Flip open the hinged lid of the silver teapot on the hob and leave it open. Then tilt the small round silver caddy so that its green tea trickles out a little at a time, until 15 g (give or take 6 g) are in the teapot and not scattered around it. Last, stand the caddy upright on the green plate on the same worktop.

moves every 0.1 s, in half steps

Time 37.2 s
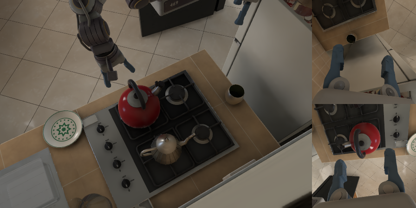C565 R468665351520597488416511446072e487591406 L559644395487599498511503599072e587595451

hold
B497500504
B488501516
B475502532
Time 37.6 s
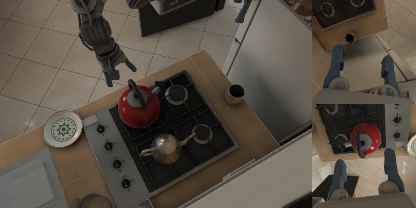C565 R470664351521597489418511444072e487591407 L560644398487599498509503600072e587595453

B463502548
B454502560
B447502569
B443502574
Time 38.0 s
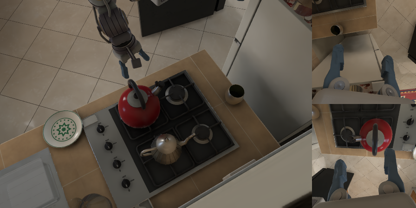C565 R482665361522597493429511430072e489591418 L563644423487599496491503600072e580595480

B443502574
B446502571
B452501564
B460501553
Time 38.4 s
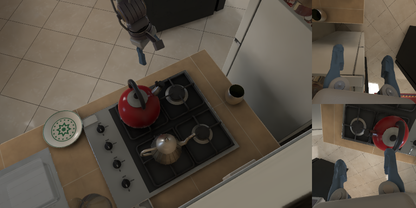C565 R493665375523597497444511418072e488591432 L560644451488599493472503596072e565595511

B470501539
B482501523
hold
hold
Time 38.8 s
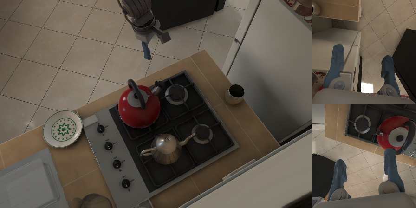C565 R495665379523597498449511415072e487591437 L557644459489599492466503594072e557595522

hold
hold
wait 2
R501504496
R509512480497500503500
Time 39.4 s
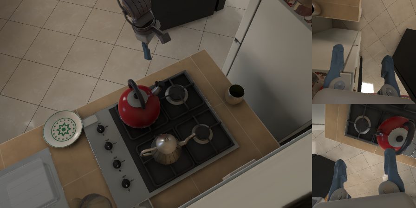C565 R495665378524597498449511415072e487591436 L558644459489599493466503594072e558595521

R522528456493498504500e500510469
R537546427489496506500e499518448
R557562399483496506500e494528428
R579576378476498501500e494542411
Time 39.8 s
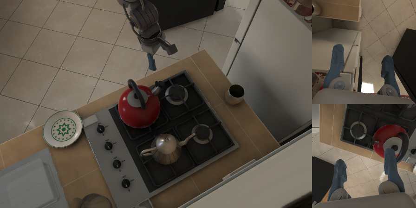C565 R500671369521598495450506413072e487594429 L558644459489599493466503594072e558595521

R599580361469502497500e492556401
R610576350462510490500e488568397
R608564341458520483500e483580397
R588546338455534477500e473586401
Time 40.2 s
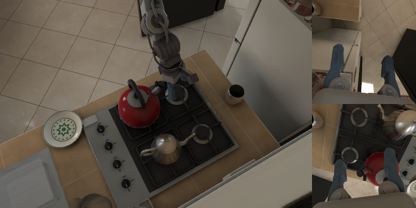C565 R517683346523595478448493415072e486604412 L558644459489599492466503594072e558595521

R551528341456550473500e464592409
R501514347461564474500e457590422
R448508361469574480500e453588435
R405510383479578484500e451580447
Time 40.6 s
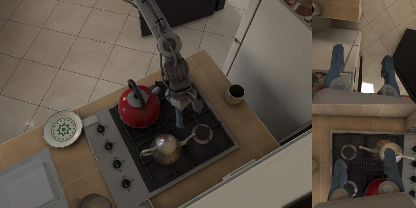C565 R522687322525584452424486437072e480619399 L558644459489599492466503594072e558595521

R378514410487576490500e452570460
R373516439494566494500e458558469
R390516462500552497500e466544480
R422512481501534499500
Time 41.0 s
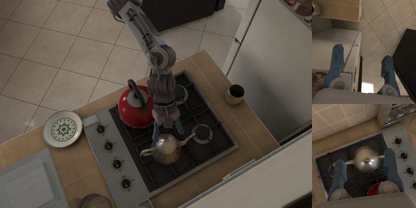C565 R503689309509581442406488469072e473629393 L558644459489599492466503594072e558595521

R458508491
R483504497500508500500
hold
hold
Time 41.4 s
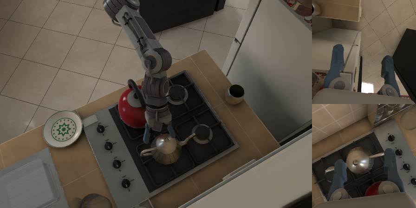C565 R498690308504581442403488477072e471630392 L558644459489599493466503594072e558595521

hold
R511518503499502501471
R521536507
R525550509
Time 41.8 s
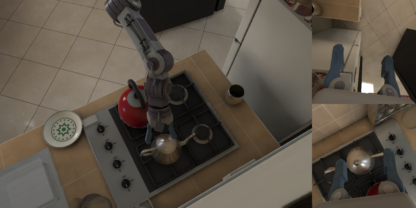C565 R500694309503581441403488478066e473631392 L558644459489599493466503594072e558595521

R521550507
R513546504
R506540503
R501530501
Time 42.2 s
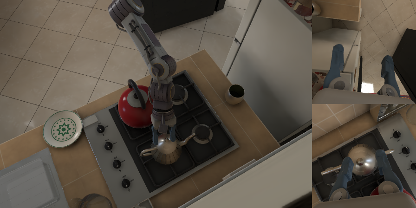C565 R502701310503581441403487478043e475635391 L558644459489599493466503594072e558595521

R500520500
hold
hold
R496496499
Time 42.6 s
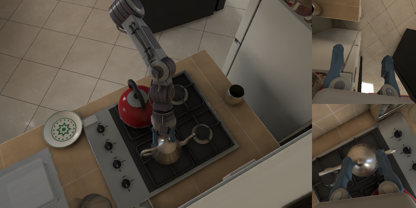C565 R502703310503581441403488478043e475636391 L558644459489599493466503594072e558595521

R493488499
R489482497
R484478496
R483478494
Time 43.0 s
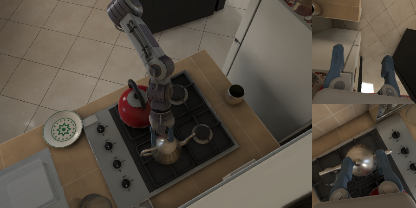C565 R500700309503581441403488478043e473635391 L558644459489599493466503594072e558595521

R479480493
R477480491
R479484493
R483488494
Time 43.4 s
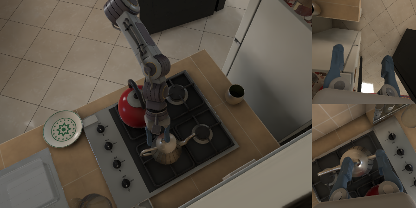C565 R497697308503581441403488478043e471634391 L558644459489599493466503594072e558595521

hold
hold
hold
hold
hold
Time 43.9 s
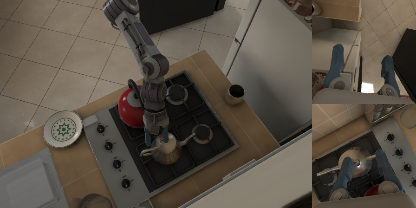C565 R496696308503581441403488478043e471633391 L558644459489599493466503594072e558595521

R489494497
R479488493
R465486490
R458488485
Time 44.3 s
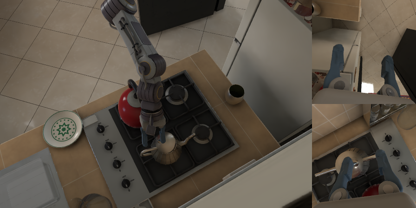C565 R493695307503581441403488478043e469633391 L558644459489599493466503594072e558595521

R453494487
R452498485
R452504485
R452510485
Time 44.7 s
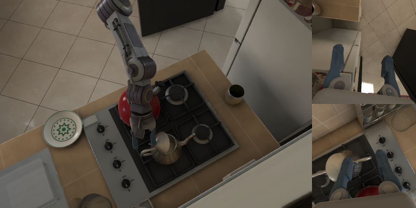C565 R485694304503581441403488478043e466634391 L558644459489599492466503594072e558595521

R456516487
R461520488
R468520490
R473520493
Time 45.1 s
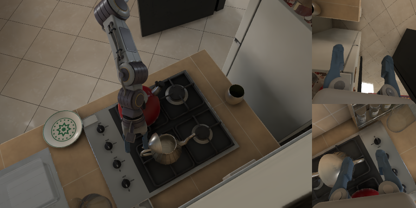C565 R479697302503581441403488478043e464636391 L558644459489599493466503594072e558595521

R480518494
R487514496
hold
R496502499
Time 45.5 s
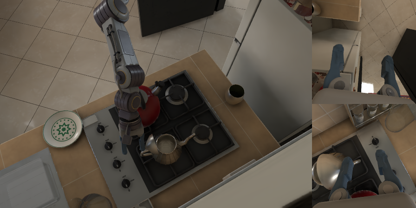C565 R476700302503581441403488478043e463638391 L558644459489599493466503594072e558595521

R497480500
R497458500
R501428499
R510412502500502500496
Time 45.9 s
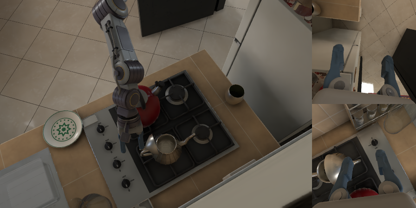C565 R476693302503581441403488478043e462636391 L558644459489599493466503594072e558595521

R538420507
R569438516501500501490
R602464526
R620480531501500501497
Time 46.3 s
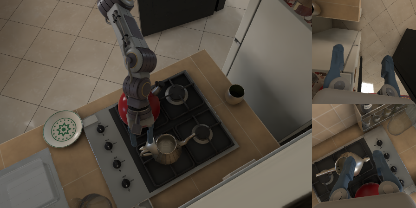C565 R487683304503581441403487478032e467630393 L558644459489599493466503594072e558595521

R616492529
R597496525
R562500518
R532500510
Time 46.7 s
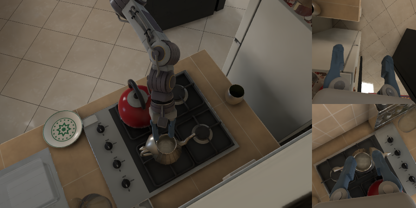C565 R502682308502581441403487479031e476628393 L558644459489599493466503594072e558595521

R511500503
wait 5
R499500499
hold
hold
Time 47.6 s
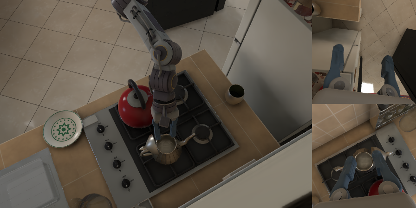C565 R503682308502581441403487479031e477628394 L558644459489599493466503594072e558595521

hold
R514490509500492497500
R530484519499484496500
R556482537497472491500
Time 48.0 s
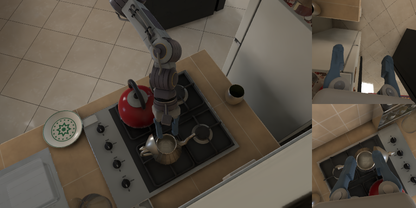C565 R505681310506581441404489474031e476627394 L558644459489599493466503594072e558595521

R579490554497466491500
R596502569496462490500
R601518577497462491500
R601532583499464490500
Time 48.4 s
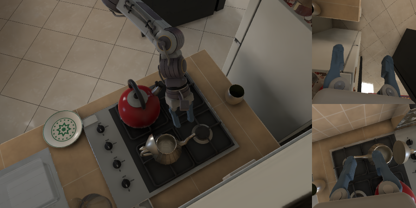C565 R520681320522579442411492456031e470624395 L558644459489599493466503594072e558595521

R598540586500468492500e496498501
R595548586500470492500e507502499
R595552586501472493500
R593558586501472493500
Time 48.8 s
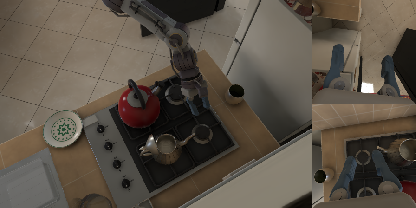C565 R535688334534577447419495442031e471624395 L558644459489599493466503594072e558595521

R593560586501472493500
R590562586501472493500
R588562587503474492500
R585564587503474492500
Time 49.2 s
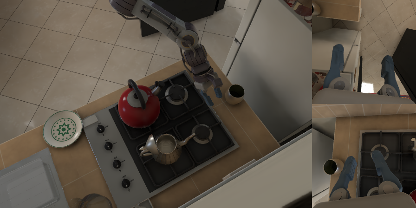C565 R549698347544576453428499430031e476626394 L558644459489599493466503594072e558595521

R585566587503474492500
R584566588504472493500
R584566588504470493500
R584566591504470493500
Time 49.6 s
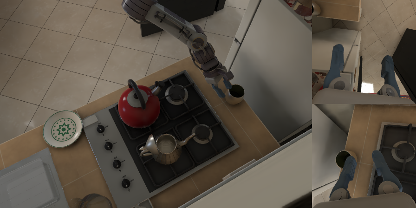C565 R563708361554575461440502420031e485631394 L558644459489599493466503594072e558595521

R581566591504468493500
R578562591506464492500
R573556588507462490500
R559546577506464492500
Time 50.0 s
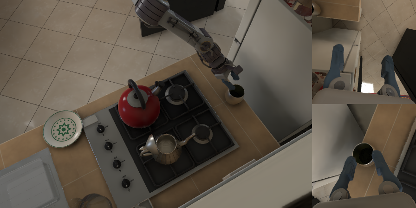C565 R575718375563573475456507410031e494637395 L558644459489599493466503594072e558595521

R543534561507470493500
R527518538504480496500
hold
hold
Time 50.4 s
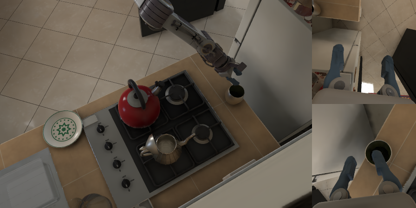C565 R580721382567572483466510406031e497641396 L558644459489599493466503594072e558595521

hold
hold
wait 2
R506518500
R511534500
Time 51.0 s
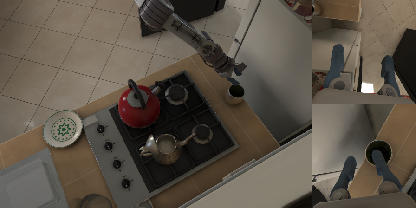C565 R580722382567572484466510406031e497641396 L558644459489599493466503594072e558595521

R520556500
R524566499
R523564497
R518554499
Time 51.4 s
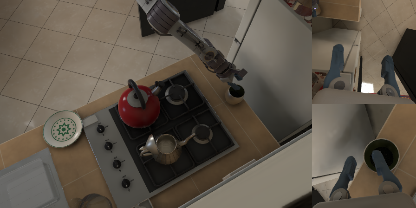C565 R584732381567572484467510406031e502649398 L558644459489599493466503594072e558595521

R514540497
R510530499
hold
hold
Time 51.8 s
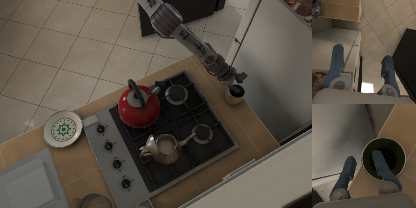C565 R585736381567572484466510406031e505654399 L558644459489599493466503594072e558595521

hold
R500502500500500500469
hold
R500500500
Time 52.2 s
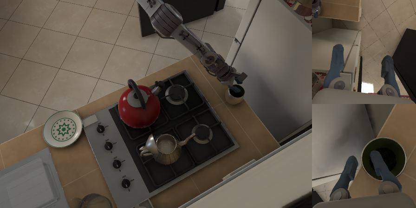C565 R585737381567572484466510406022e505655399 L558644459489599493466503594072e558595521

hold
hold
hold
hold
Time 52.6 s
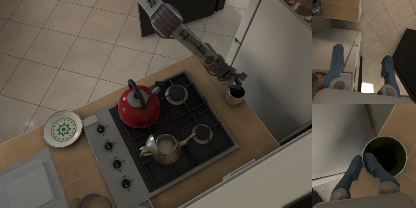C565 R585737381567572484466510406003e505655399 L558644459489599493466503594072e558595521

hold
R500498500
R500488500
R500476500
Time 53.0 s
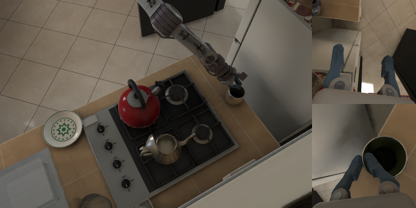C565 R585736381567572484466510406002e505654399 L558644459489599493466503594072e558595521

R501458499
R501446499
R500446500
R500454500
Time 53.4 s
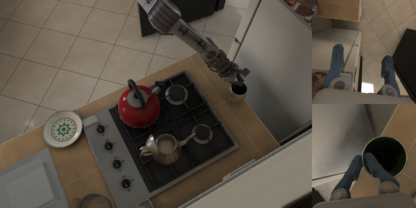C565 R585728381567572484466510406002e503649398 L558644459489599492466503594072e558595521

R500470500
hold
hold
hold
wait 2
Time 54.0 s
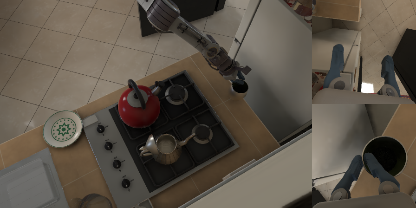C565 R585725381567572484466510406002e502646398 L558644459489599493466503594072e558595521

R494490497493496504500
R489480494486492511500
R482466490476486518500
R478456486471482525500e510442516
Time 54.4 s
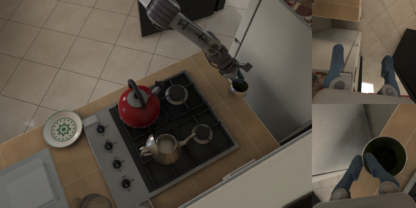C565 R583722380564575481471501404002e502643398 L558644459489599493466503594072e558595521

R470450481467478529500e507430521
R466446477467476532500
R462444473469474534500
R461442471470472535500
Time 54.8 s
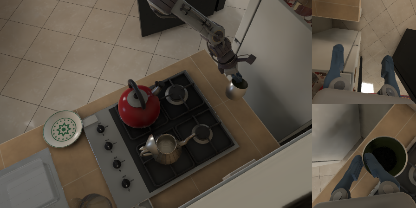C565 R578714377553581475485480403002e503632401 L558644459489599493466503594072e558595521

R458442469473472535500
R454442464473470535500
R451442461476468535500
R448442456476468535500
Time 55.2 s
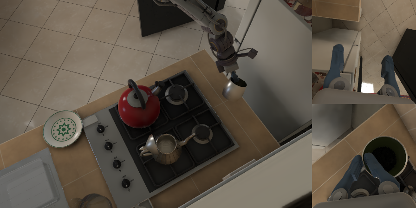C565 R571705371542586471507465407002e501623405 L558644459489599493466503594072e558595521

R447442454478466535500
R444442451480466537500
R441444449481464535500
R437444444483462534500
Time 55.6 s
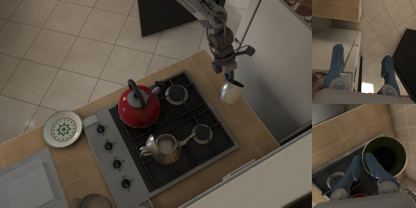C565 R562696363531589468532458415002e499616408 L558644459489599492466503594072e558595521

R434446441484462532500
R433446440484462532500
R434448439484460532500
R433450437484460532500
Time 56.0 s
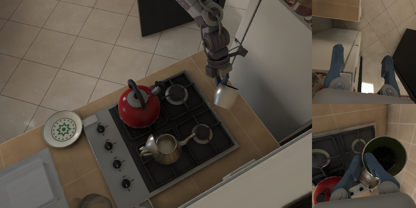C565 R551687354522591466556459428002e496612410 L558644459489599492466503594072e558595521

R433454434484460532500
R434458436484462530500
R452470454489472520500
hold
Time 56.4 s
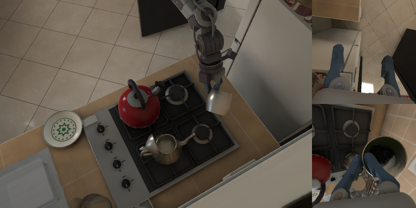C565 R541681345516592463575464444002e495610410 L558644459489599492466503594072e558595521

hold
hold
hold
hold
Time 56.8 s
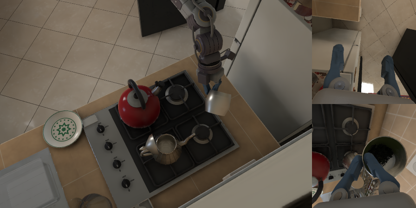C565 R541681344516591463576464445002e495610410 L558644459489599493466503594072e558595521

hold
hold
hold
hold
